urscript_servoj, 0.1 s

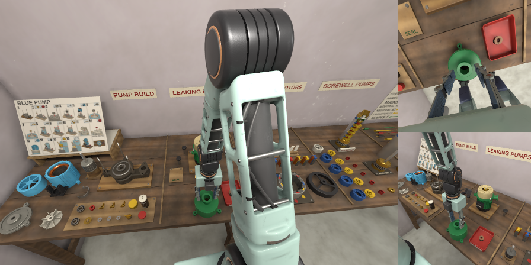R joints -5 27 -1 140 2 14 8, 336 19 104, 0 0 -100, -11 -99 0, 58. Torso joints 436. Base. Camera 1 119 779, 73 -14 -66, -19 -98 0
servoj([-0.0846, 0.4686, -0.0213, 2.4370, 0.0329, 0.2420, 0.1394])
rq_move(147)
set_torso([0.436])
set_base([0.000, 0.000, 0.0000])

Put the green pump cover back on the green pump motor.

servoj([-0.0808, 0.5252, -0.0163, 2.4325, 0.0359, 0.1879, 0.1378])
